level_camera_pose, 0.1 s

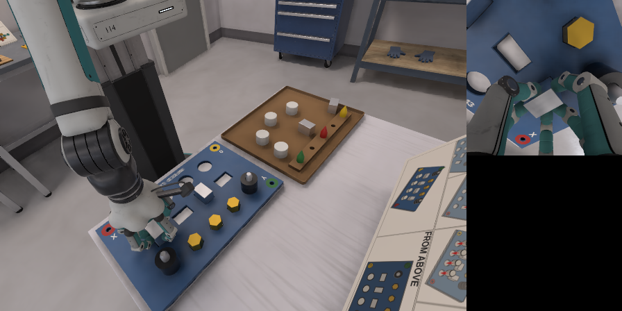R -211 468 245, 0 100 0, -68 0 -73, 22, tips 0 -21 146, 27 -9 145, 8 17 144, -7 17 144, -27 -8 146. Camera 513, -6 71 70, 100 8 0
R447617311500600500432500427022t500500500i500500500m500500500r500500500l500500500

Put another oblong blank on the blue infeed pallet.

R447618311500600500432500427007t500526482i468513478m503470485r496470485l534511477
